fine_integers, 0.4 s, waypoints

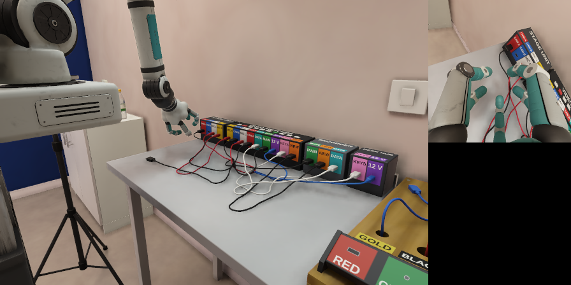R 544 230 114, 66 36 -66, 29 -93 -22, 55, tips 0 -36 146, 34 -11 146, 20 28 146, -21 29 146, -33 -11 146. Base. Camera -31 -608 350, 62 72 -29, 75 -66 -3
54420,22990,11402,-25926,-2676,-10799,5479,0,-3578,14640,3380,-1060,14638,2049,2847,14646,-2068,2865,14609,-3320,-1057,14610,0,0,0

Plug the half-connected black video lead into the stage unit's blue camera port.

46918,22605,11326,-23668,-8157,-9006,5531,0,-3594,14644,3419,-1063,14649,2070,2877,14657,-2081,2901,14619,-3357,-1058,14621,35,-4,-6
